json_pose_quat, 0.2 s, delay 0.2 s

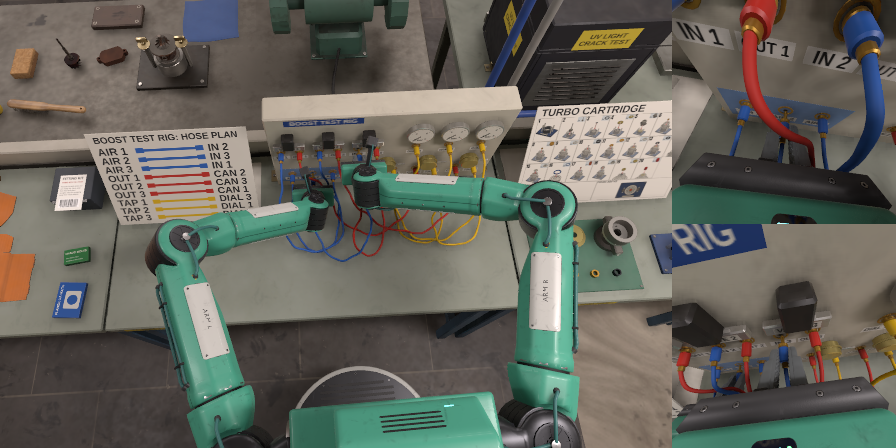R 756 -29 207, 75 -1 -67, -1 -100 0, 14. L 759 102 82, 75 -2 -67, -3 -100 0, 13. Base. Camera 152 86 1270, 37 -3 -93, -8 -100 0
{"right": {"position": [0.756, -0.029, 0.207], "rotation": [0.003, 0.912, -0.005, 0.409], "gripper": 0.014}, "left": {"position": [0.759, 0.102, 0.082], "rotation": [0.005, 0.912, -0.014, 0.409], "gripper": 0.013}, "base": [0.000, 0.000, 0.000]}

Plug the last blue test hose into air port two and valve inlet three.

{"right": {"position": [0.768, -0.028, 0.208], "rotation": [0.003, 0.912, -0.005, 0.410], "gripper": 0.000}, "left": {"position": [0.772, 0.102, 0.083], "gripper": 0.000}}
